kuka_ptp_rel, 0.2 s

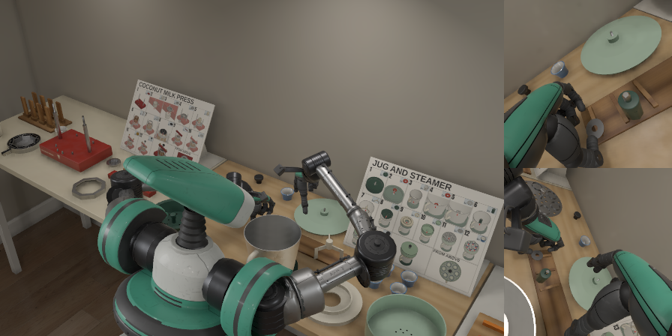R joints 107 32 -79 93 82 -68 21, 571 2 196, 0 0 -100, 73 68 0, 96, tips 16 -11 123, 24 105 125, 6 103 125, -10 40 66, -21 39 60. L joints 85 55 -80 110 51 -64 63, 573 153 38, -1 -12 -99, -100 1 1, 26, tips 16 -19 107, 16 -75 108, 6 -44 74, -10 -40 66, -22 -39 60. Torso joints 178. Base. Camera -666 -752 1234, 67 51 -54, 60 -80 -2

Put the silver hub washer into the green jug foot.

R: GRIP(93.4)
R: SET_thumb({thumb_x -1.0, thumb_y 5.4, thumb_z 0.8})
R: SET_index({index_x -0.2, index_y -6.7, index_z 1.2})
R: SET_middle({middle_x -0.9, middle_y -9.0, middle_z 0.4})
L: PTP_REL {A1 -0.17, A2 0.17, A3 -0.05, A4 0.08, A5 -0.14, A6 0.19, A7 0.02}
L: GRIP(26.0)
